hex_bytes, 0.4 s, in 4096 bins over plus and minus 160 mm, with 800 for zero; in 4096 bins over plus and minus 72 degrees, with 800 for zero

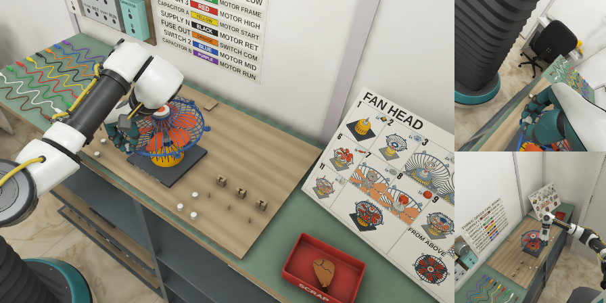R -224 575 564, 0 100 0, -93 0 36, 4, tips 16 36 124, 24 54 125, 6 57 125, -10 42 56, -22 42 51. Base. Camera 731, 1 72 69, 100 -1 0

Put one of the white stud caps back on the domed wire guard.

801801810800800800FFF7FB79981C80382C812807824812800800800800800800800800800
